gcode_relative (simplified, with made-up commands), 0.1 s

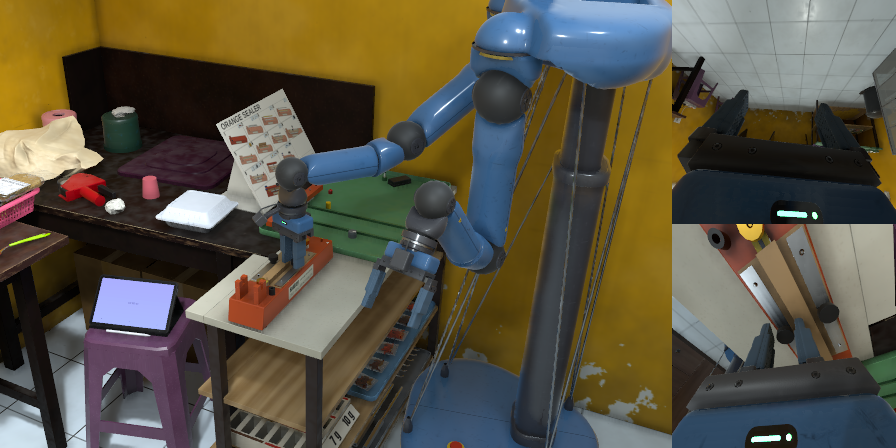R 519 234 94, 0 0 -100, 86 -51 0, 31. L 227 543 198, 23 52 -83, -91 41 0, 94. Base. Camera 63 1641 932, 22 -87 -45, -97 -25 2

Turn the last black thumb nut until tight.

T1 G91 G1 X-1.5 Y0.2 Z0.2 A0.0 B0.0 C7.1 S30.9
